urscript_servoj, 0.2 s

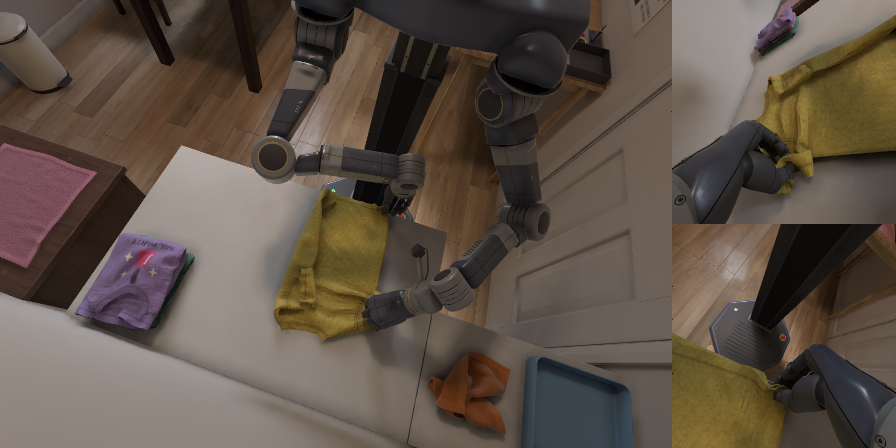R joints -7 67 -98 98 78 -81 -67, 230 72 805, 39 -5 -92, -91 12 -40, 0, tips 15 39 125, 22 51 126, 4 51 126, -12 47 122, -28 49 109. L joints 50 48 -76 85 65 -66 -33, 514 144 802, -1 1 -100, -55 83 2, 1, tips 16 -41 123, 21 -57 125, 4 -57 124, -13 -53 122, -27 -55 109. Torso joints 547. Base. Camera 696 38 1615, -41 -9 -91, -37 92 7
servoj([-0.1152, 1.1679, -1.7041, 1.7153, 1.3691, -1.4118, -1.1671]) # right
rq_move(255) # right
set_thumb([0.015, 0.039, 0.125]) # right
set_index([0.022, 0.051, 0.126]) # right
set_middle([0.004, 0.051, 0.126]) # right
set_ring([-0.012, 0.047, 0.122]) # right
set_little([-0.028, 0.049, 0.109]) # right
servoj([0.8745, 0.8317, -1.3266, 1.4879, 1.1318, -1.1474, -0.5702]) # left
rq_move(251) # left
set_thumb([0.016, -0.041, 0.123]) # left
set_index([0.021, -0.057, 0.125]) # left
set_middle([0.004, -0.057, 0.124]) # left
set_ring([-0.013, -0.053, 0.122]) # left
set_little([-0.027, -0.055, 0.109]) # left
set_torso([0.547])
set_base([0.000, 0.000, 0.0000])

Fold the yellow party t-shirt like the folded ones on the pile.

servoj([-0.0929, 1.1561, -1.6933, 1.7284, 1.3685, -1.4064, -1.1118]) # right
rq_move(254) # right
set_thumb([0.016, 0.055, 0.120]) # right
set_index([0.020, 0.041, 0.121]) # right
set_middle([0.004, 0.046, 0.123]) # right
set_ring([-0.012, 0.048, 0.122]) # right
servoj([0.8298, 0.8809, -1.2940, 1.4309, 1.1937, -1.1773, -0.6305]) # left
rq_move(255) # left
set_thumb([0.016, -0.046, 0.121]) # left
set_index([0.021, -0.053, 0.124]) # left
set_middle([0.004, -0.056, 0.124]) # left
set_ring([-0.012, -0.054, 0.122]) # left
